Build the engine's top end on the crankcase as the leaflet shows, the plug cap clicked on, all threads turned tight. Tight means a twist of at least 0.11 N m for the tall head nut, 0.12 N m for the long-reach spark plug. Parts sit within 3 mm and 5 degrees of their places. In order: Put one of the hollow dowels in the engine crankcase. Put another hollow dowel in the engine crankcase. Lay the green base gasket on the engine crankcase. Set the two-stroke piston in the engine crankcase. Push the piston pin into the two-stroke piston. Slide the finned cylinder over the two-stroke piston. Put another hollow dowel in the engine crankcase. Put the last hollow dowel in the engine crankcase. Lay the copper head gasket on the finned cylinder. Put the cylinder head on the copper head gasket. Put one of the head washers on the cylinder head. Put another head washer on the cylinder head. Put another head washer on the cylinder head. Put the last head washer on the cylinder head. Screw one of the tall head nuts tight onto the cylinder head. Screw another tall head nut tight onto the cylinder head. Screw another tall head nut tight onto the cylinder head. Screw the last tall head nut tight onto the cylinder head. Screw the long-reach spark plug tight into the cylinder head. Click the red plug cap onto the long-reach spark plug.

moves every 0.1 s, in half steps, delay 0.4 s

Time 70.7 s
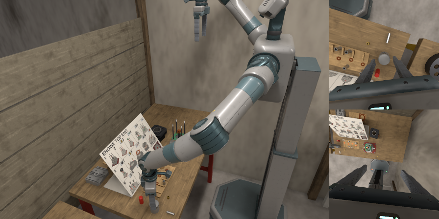C530 R547571576500600500543500590128e599520642 L471731420500600500502500400066e528609390

hold
L502500501499500502460
L502500501499500502460
L502500501500500500460
L502500499500500500490
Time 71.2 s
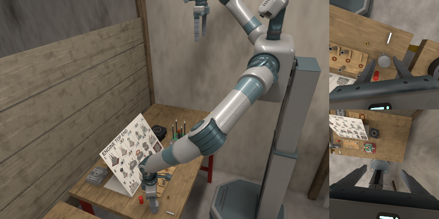C530 R547571576500600500543500590128e599520642 L471736420500600500504500400066e527611392

L502500499500500500490
L502500501500500500490
hold
L504500501
hold
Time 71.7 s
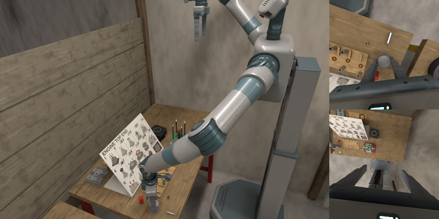C530 R547571576500600500543500590128e599520642 L471736420500600500504500400047e527611392

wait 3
L503480503500498500500
L506458510500496500500
L514434537499488502500
L526422570500480500500
L536416600500472500500
L542414616500470500500
L546414623500468500500
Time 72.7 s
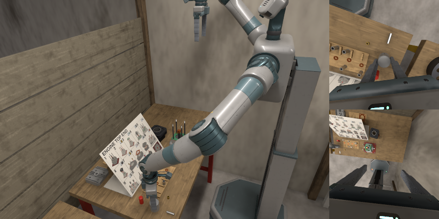C530 R547571576500600500543500590128e599520642 L471733420500600500505500400047e528610391

L546414623500468500500e485480510
L548414624500466500500
L548414624501466498500
L548416626501466498500
L548416626502466501500
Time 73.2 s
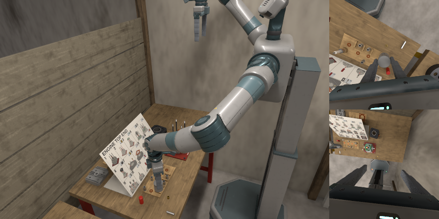C530 R547571576500600500543500590128e599520641 L478717439500600500523500403047e529605389

L548416626500466500500
L548414626500466500500
L548414624501468498500e445494561
L548414626500468500500e441492571
L548416624500468500500e438490578
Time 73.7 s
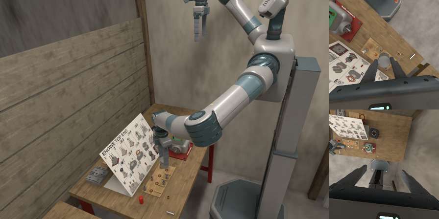C530 R547571576500600500543500590128e599520642 L486701463500600500544500410047e524603393

L548416626500466500500e435488590
L548416626502466501500e435482596
L548416626502466501500e437482607
L548416626500466500500e438482617
L550422626500466500500e441482627
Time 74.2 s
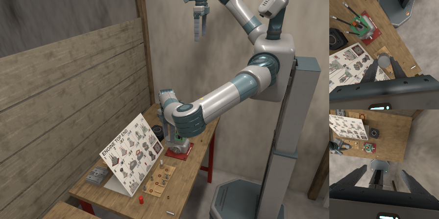C530 R547571576500600500543500590128e599520642 L494684488500600500562500422047e514602405

L550446631500468500500e445490634
L550480631500468500500e453500638
L543534612501468498500
L534584585502468501500
L523620552502472501500
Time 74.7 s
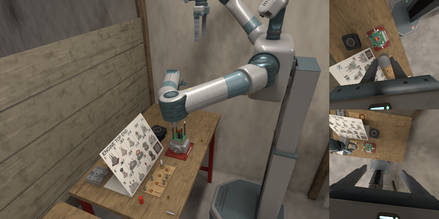C530 R547571576500600500543500590128e599520642 L503669512500600499578500438047e501599425

L513632527502478501500
L506618510
L504592501
L502556499
L502530499
